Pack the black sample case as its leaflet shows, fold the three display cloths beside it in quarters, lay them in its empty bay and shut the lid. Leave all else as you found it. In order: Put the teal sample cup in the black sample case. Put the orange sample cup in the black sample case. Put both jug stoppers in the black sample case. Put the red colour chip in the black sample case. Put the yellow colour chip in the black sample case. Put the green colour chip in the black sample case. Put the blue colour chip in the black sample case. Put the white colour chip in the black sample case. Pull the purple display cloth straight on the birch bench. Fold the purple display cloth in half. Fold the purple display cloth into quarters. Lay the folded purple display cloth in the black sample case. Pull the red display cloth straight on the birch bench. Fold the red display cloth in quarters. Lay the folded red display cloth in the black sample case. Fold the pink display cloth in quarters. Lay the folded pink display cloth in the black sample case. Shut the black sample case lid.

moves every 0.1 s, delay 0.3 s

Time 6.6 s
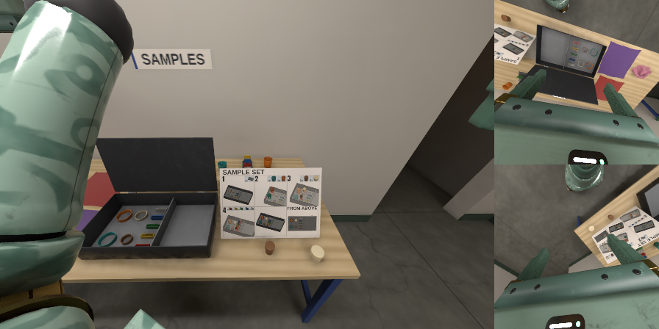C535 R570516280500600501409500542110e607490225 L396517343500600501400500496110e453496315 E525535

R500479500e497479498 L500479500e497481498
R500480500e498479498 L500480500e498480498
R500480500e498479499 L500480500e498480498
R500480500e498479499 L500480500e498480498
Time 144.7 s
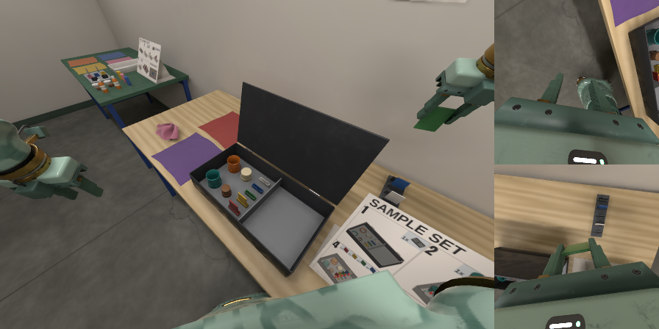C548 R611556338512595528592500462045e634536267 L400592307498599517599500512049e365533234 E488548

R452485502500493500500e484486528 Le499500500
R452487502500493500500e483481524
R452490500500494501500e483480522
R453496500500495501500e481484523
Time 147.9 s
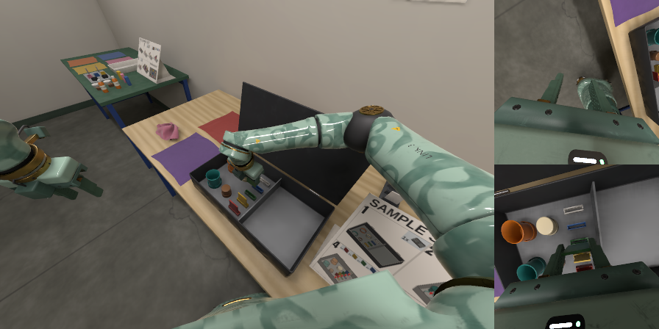C548 R506627342521595522573500431045e562554319 L400592306498599517599500512049e365534234 E488548

R500506500
hold
R500500499
hold
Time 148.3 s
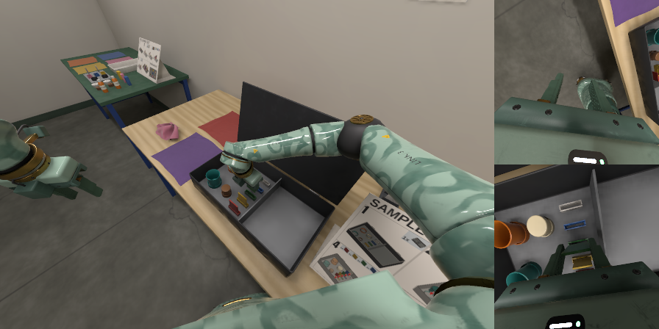C548 R506633342521595522572500430045e561558319 L400592306498599517599500512049e365534234 E488548

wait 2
R500502500
R500503499
R500504499
R500505499
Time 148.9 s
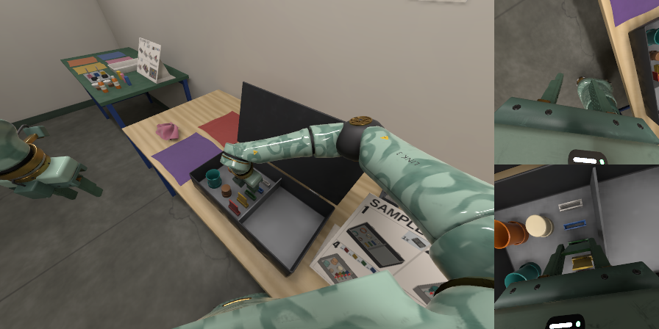C548 R506634342521595522572500430045e561558318 L400592306498599517599500512049e365534234 E488548

R500505499e497500500
R500505500e497498500
R499505500e497499500
R499505499e497500500
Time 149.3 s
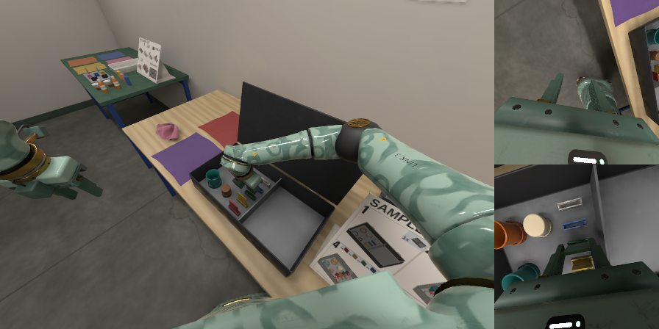C548 R506636342521595522572500430045e560559318 L400592306498599517599500512049e365534234 E488548

R500505499
R500504500
R500505499
R500505500
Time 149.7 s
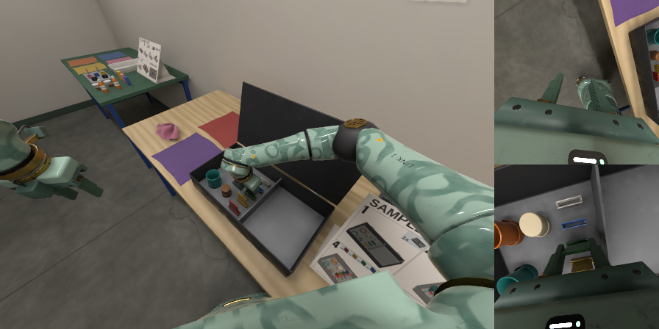C548 R505639342521595522572500430045e559559318 L400592306498599517599500512049e365534234 E488548

R500505500
R500504499
R500504499
R501505500
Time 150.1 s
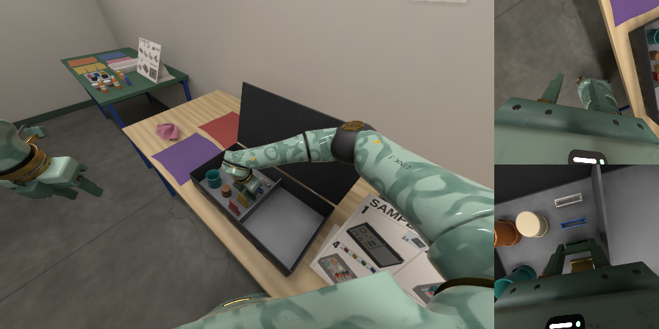C548 R505641342521595522572500430045e559561318 L400592307498599517599500512049e365534234 E488548

R501505500
R500505500
R500505499
R500505499
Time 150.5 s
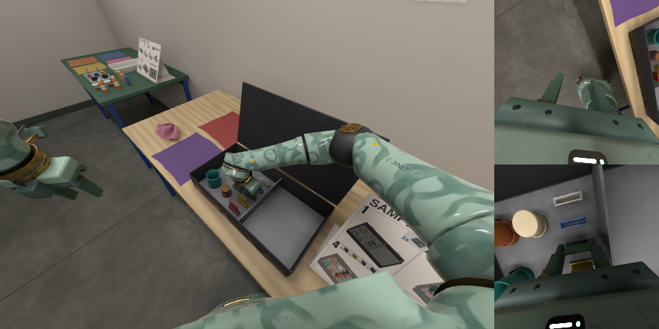C548 R505643342521595522572500430045e558562317 L400592307498599517599500512049e365534234 E488548

R500504499
R500504500
R500500500
hold
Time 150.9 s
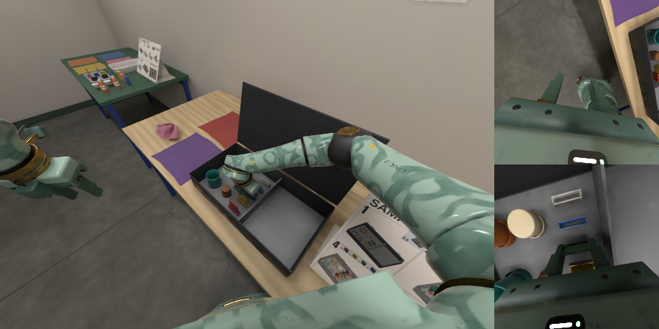C548 R505645342521595522572500430045e558563317 L400592307498599517599500512049e365534234 E488548

hold
hold
hold
hold
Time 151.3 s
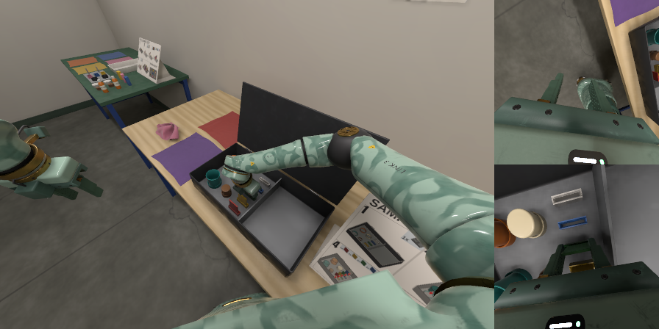C548 R505645342521595522572500430045e558563317 L400592307498599517599500512049e365534234 E488548

R500500500500500500514
hold
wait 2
R501499499
hold
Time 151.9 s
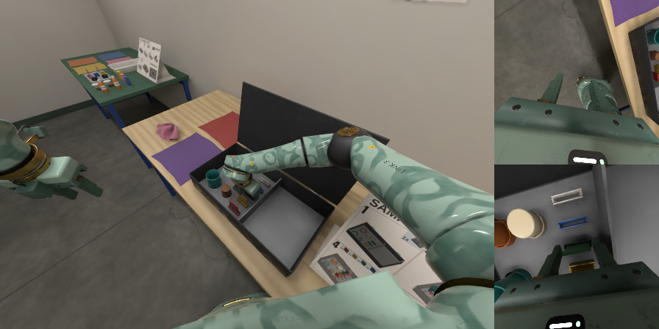C548 R505645342521595522572500430059e558563317 L400592307498599517599500512049e365534234 E488548

hold
hold
R500497500
R499495500
R499491500
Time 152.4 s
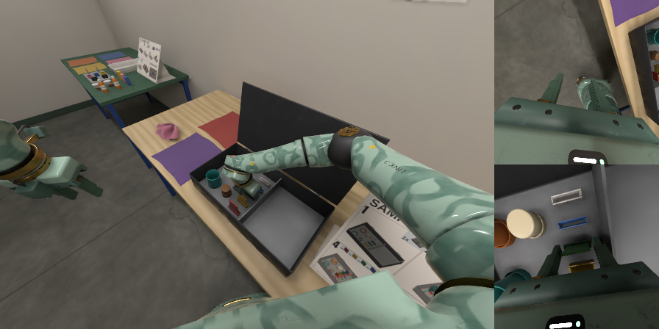C548 R505645342521595522572500430059e558563317 L400592307498599517599500512049e365534234 E488548

R500487499
R501480500501500499500
R501474501502499498500
R501468501504498497500
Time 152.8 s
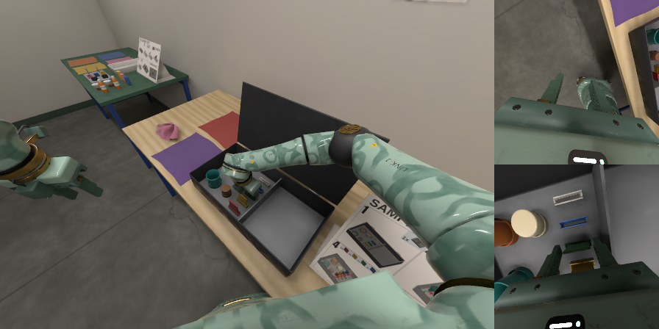C548 R505642342521595522572500430059e559561318 L400592307498599517599500512049e365534234 E488548

R501463501505497496500
R502457502506496495500
R502454502506495494500
R503451501506492494500
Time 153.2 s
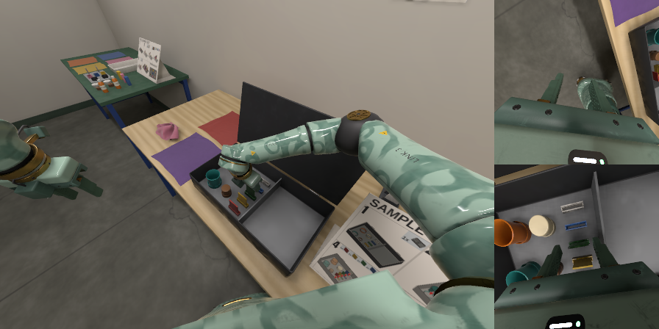C548 R506628342524593528574501432059e559551320 L400592307498599517599500512049e365534234 E488548

R503450500505490495500
R504449500504489496500
R504449499503488497500
R505450498501486499500
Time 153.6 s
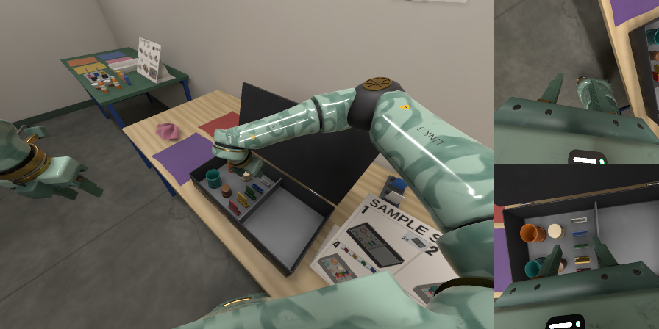C548 R507608343527588539581501442059e560536321 L400592307498599517599500512049e365534234 E488548

R505451498500486500500
R509454498500487500500
R514458497500489499500
R521462498500491499500
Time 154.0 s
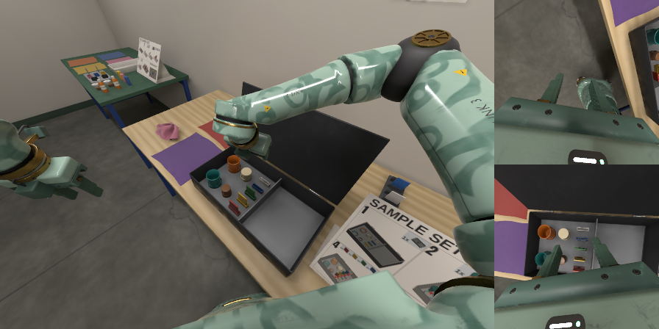C548 R509586342520586546591501459059e567520318 L400592307498599517599500512049e365534234 E488548

R528467498499493500500
R535472499499495500500
R541476499
R545479499500499500500
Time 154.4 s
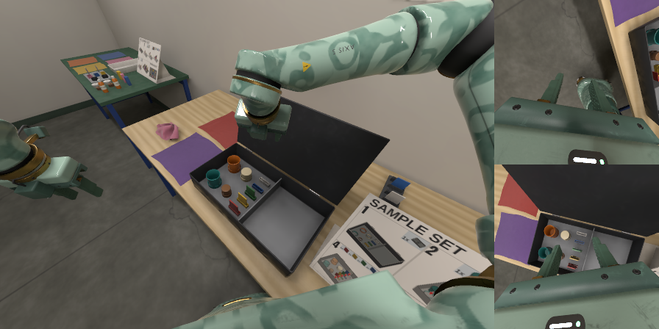C548 R517569341513586549596500473059e581511312 L400592307498599517599500512049e365534234 E488548

R546481499500499500500
R547481500
R548481500500500499500
R548481499
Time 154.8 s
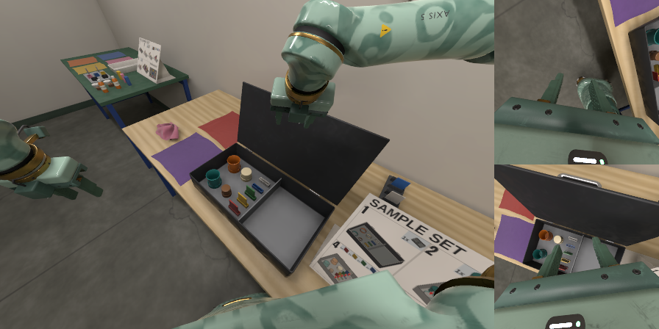C548 R536560341511586549597501477059e601510302 L400592307498599517599500512049e365534234 E488548

R547482499499500499500
R547485500
R548489500
R549495500500503500500
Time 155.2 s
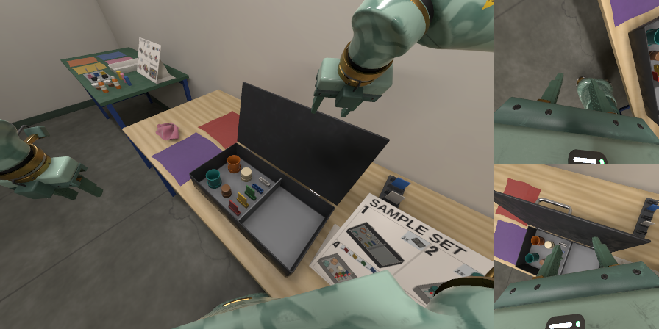C548 R556552340511586549598500478059e617513289 L400592307498599517599500512049e365534234 E488548

R549500500500504500500
R549506500500505499500
R550511500500507499500
R550514500500508499500
